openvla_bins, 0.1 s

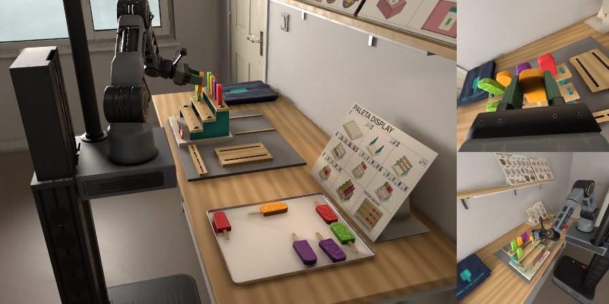R -121 -303 1719, 93 21 29, 12 58 -80, 39. Base. Camera 775, -1 -89 -45

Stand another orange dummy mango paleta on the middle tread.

123 121 144 122 126 115 0 128 128 128
